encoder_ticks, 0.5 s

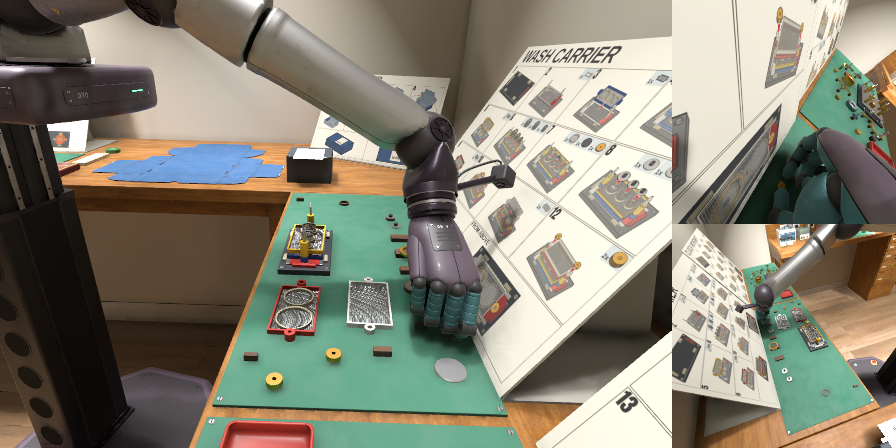R joints 20 91 47 44 82 -64 -74, 737 -139 885, 0 0 -100, 34 -94 0, 4, tips 18 33 107, 18 61 108, 6 44 74, -10 40 66, -21 39 59. Torso joints 856. Base. Camera 690 -547 1186, -21 89 -39, 97 24 3
2276,3082,2579,2552,2979,1314,1204,4,18,33,107,18,61,108,6,44,74,-10,40,66,-21,39,59,856,0,0,2048

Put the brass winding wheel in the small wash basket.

2270,3096,2577,2533,2977,1321,1199,4,18,33,107,18,60,108,6,44,74,-10,40,66,-21,39,59,856,0,0,2048
